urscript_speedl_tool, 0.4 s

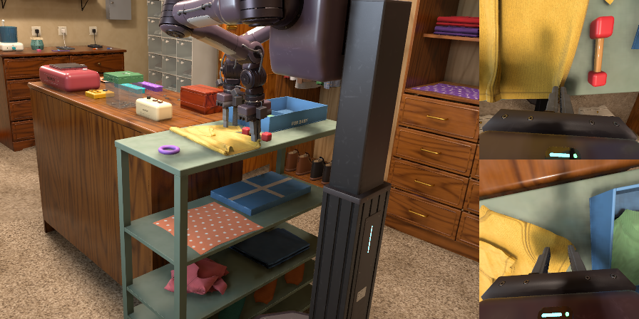R -14 443 1698, 0 100 0, 77 0 64, 35. L 75 429 1477, 10 99 8, 76 -12 64, 4. Base. Camera 1362, 2 33 94, 100 -5 0

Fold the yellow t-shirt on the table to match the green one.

speedl(in_tool([0.002, -0.002, 0.006, 0.00, 0.00, 0.00]), a=5) # right
rq_move(174) # right
speedl(in_tool([0.000, 0.000, 0.000, 0.00, 0.00, 0.00]), a=5) # left
rq_move(242) # left
set_base([0.000, 0.000, 0.000])
